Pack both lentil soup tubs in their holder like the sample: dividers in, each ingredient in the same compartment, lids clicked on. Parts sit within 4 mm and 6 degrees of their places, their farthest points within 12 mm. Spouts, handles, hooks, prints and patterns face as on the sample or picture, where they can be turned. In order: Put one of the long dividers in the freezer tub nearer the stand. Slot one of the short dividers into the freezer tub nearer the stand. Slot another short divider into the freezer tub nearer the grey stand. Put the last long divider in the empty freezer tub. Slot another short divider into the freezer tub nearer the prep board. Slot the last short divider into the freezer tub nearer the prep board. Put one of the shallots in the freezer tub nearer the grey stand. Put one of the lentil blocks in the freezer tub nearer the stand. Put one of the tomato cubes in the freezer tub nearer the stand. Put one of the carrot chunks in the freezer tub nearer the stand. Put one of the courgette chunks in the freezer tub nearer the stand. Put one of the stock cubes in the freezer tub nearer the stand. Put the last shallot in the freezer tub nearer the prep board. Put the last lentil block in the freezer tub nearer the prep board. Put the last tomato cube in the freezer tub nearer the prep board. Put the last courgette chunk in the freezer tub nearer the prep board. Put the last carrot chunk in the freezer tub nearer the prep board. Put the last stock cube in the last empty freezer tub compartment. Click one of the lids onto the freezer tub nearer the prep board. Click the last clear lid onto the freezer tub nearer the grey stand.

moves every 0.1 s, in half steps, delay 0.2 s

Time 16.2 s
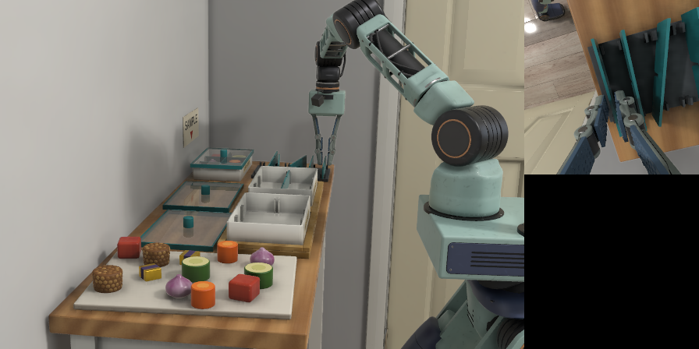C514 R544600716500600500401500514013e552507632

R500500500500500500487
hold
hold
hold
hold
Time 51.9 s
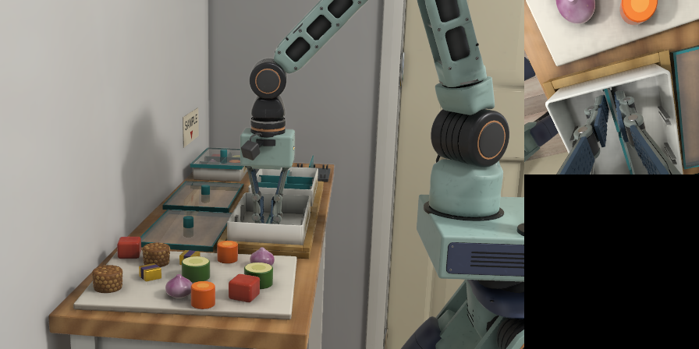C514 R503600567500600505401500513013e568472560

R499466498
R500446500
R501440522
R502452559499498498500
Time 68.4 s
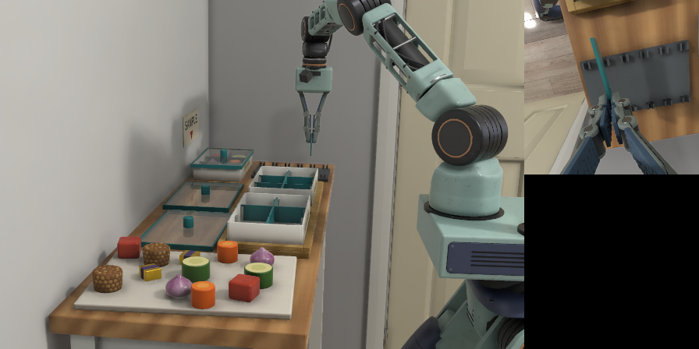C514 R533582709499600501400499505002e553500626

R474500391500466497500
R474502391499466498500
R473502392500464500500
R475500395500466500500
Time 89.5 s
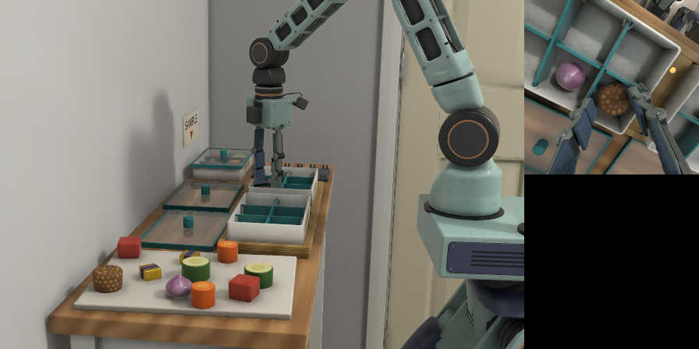C514 R503593634500600500561500420050e561475588

hold
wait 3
R500482500
R496462495
R478456471498504501500
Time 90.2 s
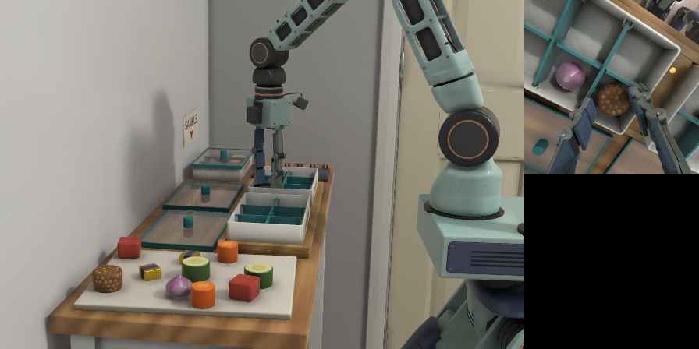C514 R504593634500600500561500420050e561475588

R458464442498510504500
R443480423498512504500
R439496414498512504500
R437506415496512505500
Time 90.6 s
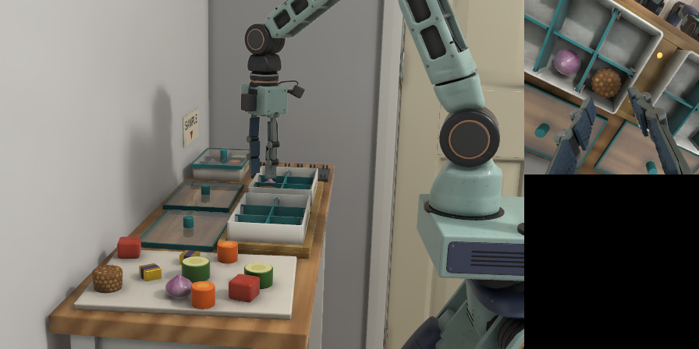C514 R499585628499600499558500418050e564474585

R436506413496512505500e476508473
R437504412496512505500e472510471
R439504414496514505500
R437504415496514505500
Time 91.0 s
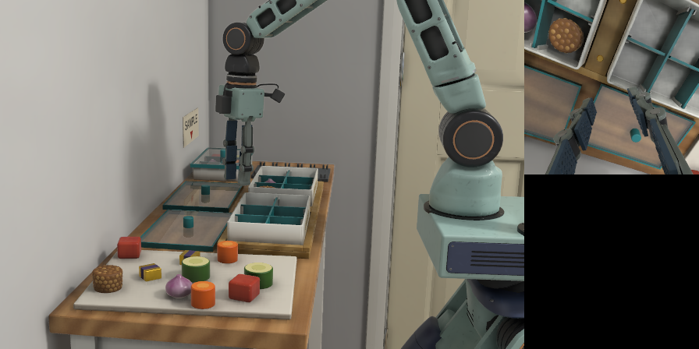C514 R485585609495600498550500413050e560475579

R437506415496512505500
R437506412496512505500
R439504414498512507500
R439504413498512507500
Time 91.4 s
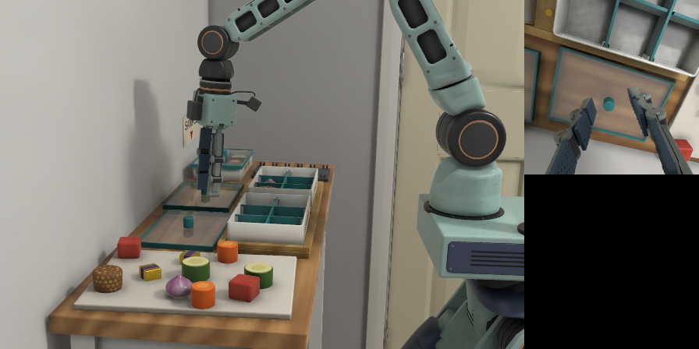C514 R471586589492600496541500409050e553478573

R438504416498512507500
R437504415498514507500
R439506413498514507500
R440506415498512507500
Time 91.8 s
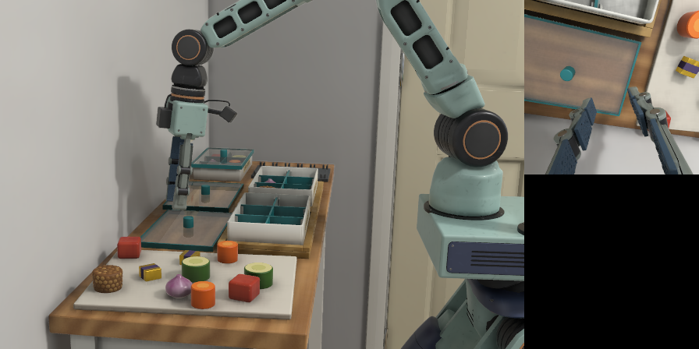C514 R457587570487599496532500405050e546482566

R443508423499510506500
R457510444498508504500
R476514468498506504500
R490508487
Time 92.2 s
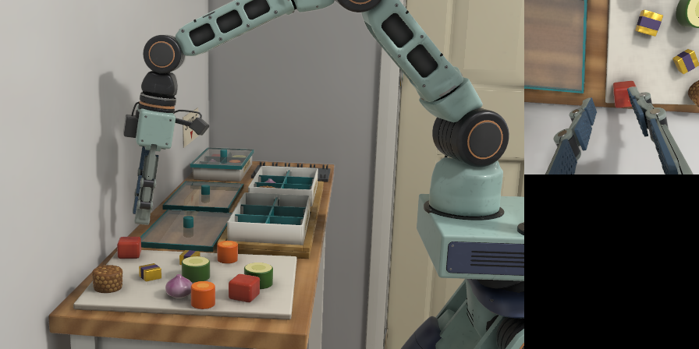C514 R443589550483598497522501402050e537491556

hold
hold
hold
hold
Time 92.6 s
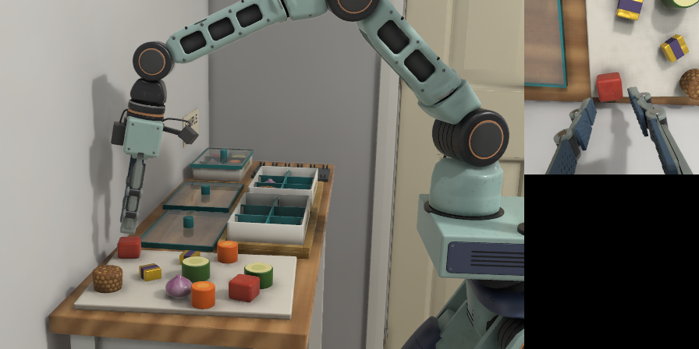C514 R441591547482598496520500402050e536492555

R500506500500504497500
R500514500501510494500
R500522500501516492500
R503528500501518489500
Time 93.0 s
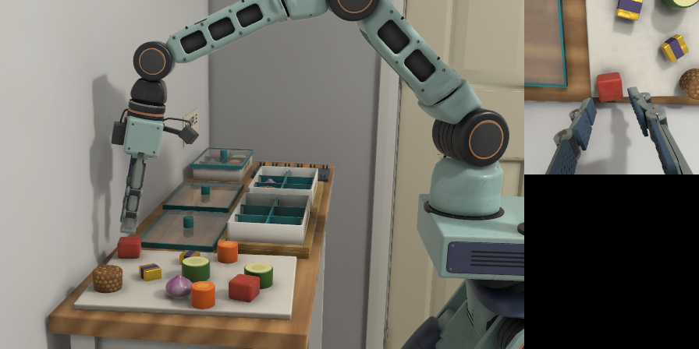C514 R441591547483598497518500402050e535493555

R502530499502512493500
R500528500
R501516502
R501506502
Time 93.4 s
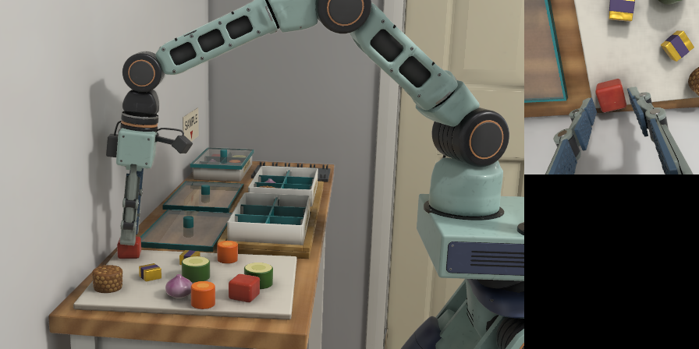C514 R441597547488599500508500400050e532498553

hold
R500500500500500500485
hold
hold
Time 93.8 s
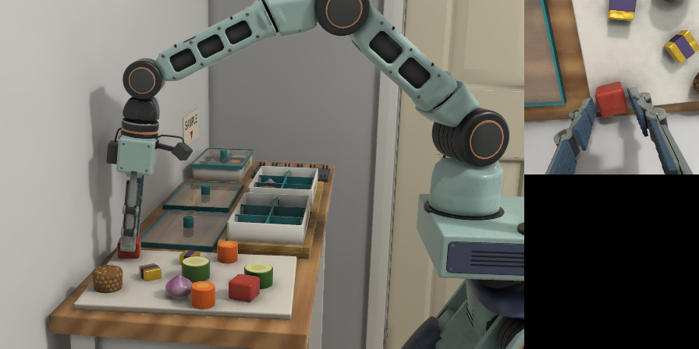C514 R441599547488599500508500400050e532498553

hold
hold
hold
R500500500500500500495
hold
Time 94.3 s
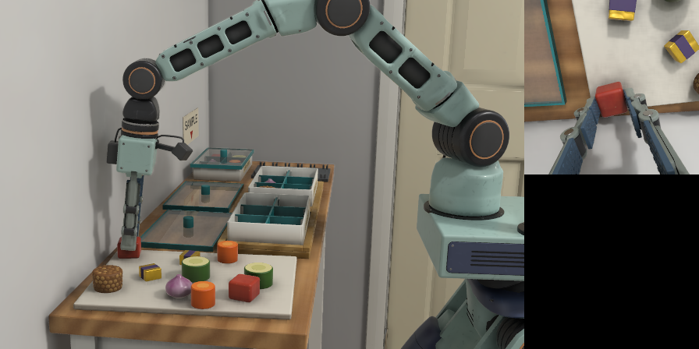C514 R441599547488599500508501400038e532498553

hold
hold
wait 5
R500470500
R500440503
